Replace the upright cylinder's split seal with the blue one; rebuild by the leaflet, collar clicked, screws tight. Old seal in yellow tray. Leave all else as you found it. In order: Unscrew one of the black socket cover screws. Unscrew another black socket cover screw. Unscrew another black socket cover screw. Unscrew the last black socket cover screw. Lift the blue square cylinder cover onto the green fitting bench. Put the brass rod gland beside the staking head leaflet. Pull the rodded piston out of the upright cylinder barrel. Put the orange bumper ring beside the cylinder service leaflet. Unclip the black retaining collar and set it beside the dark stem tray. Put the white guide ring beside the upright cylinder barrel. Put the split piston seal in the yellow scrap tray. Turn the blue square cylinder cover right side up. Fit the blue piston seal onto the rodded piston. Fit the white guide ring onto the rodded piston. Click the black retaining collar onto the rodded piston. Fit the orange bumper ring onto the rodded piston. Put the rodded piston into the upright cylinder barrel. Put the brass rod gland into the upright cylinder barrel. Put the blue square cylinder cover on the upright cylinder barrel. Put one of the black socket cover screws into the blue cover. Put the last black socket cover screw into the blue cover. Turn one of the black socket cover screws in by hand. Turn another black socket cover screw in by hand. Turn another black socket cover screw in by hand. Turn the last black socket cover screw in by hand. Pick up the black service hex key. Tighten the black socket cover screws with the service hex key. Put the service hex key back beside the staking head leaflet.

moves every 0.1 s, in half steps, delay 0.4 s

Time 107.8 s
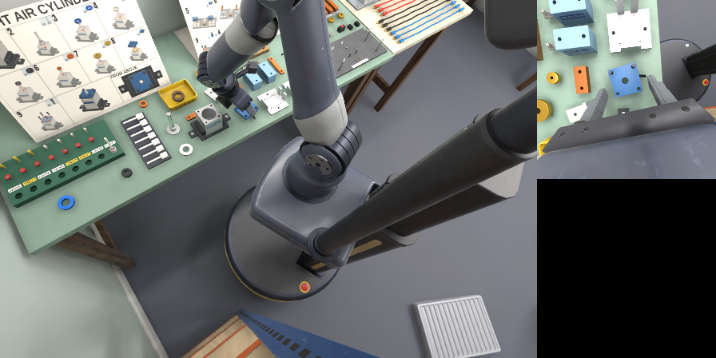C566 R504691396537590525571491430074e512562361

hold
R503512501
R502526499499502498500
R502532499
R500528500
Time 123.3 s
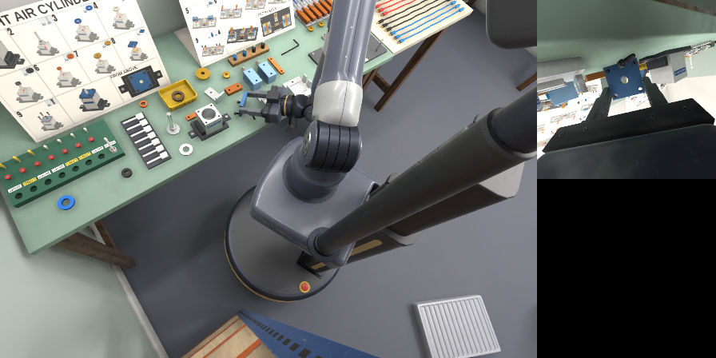C566 R503690399409532525473499404058e559592412

hold
hold
hold
R499498498
R497498499
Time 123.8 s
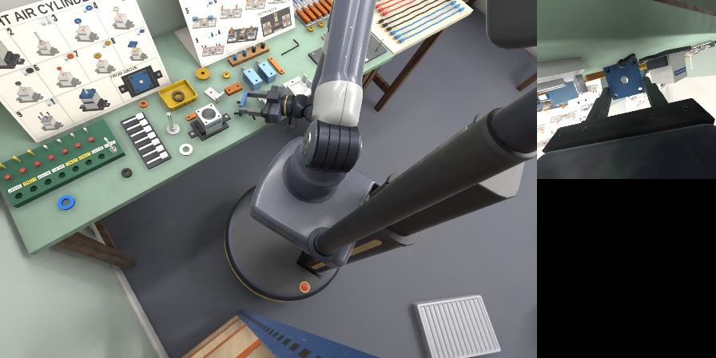C566 R503690399409532525473499404058e559592412

R494498499
R491498501
R491498501
R492498503
R494500502
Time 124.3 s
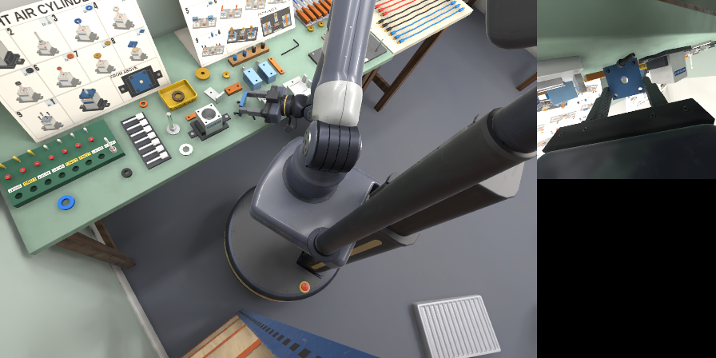C566 R502690399409532525473500404058e558592412

R496500500
R497500499
R500500500500500500512
R500500500
hold
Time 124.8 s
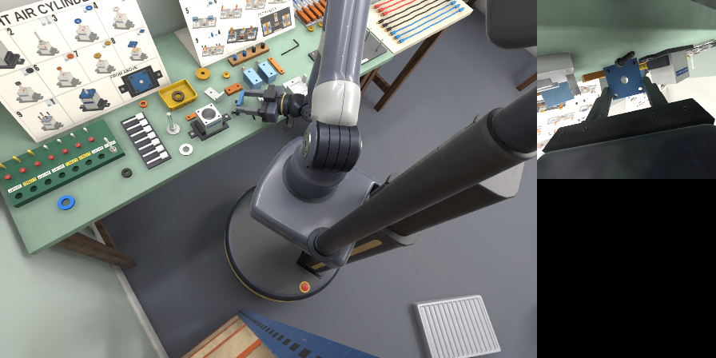C566 R500690400409532525473500404058e555592412

hold
hold
hold
hold
hold
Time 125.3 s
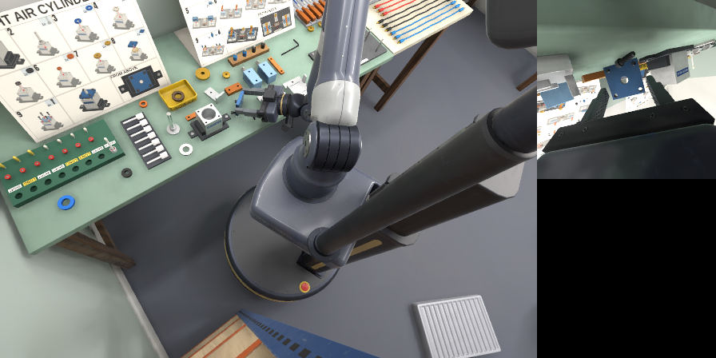C566 R500690400409532525473500404070e554592412

hold
hold
hold
hold
hold
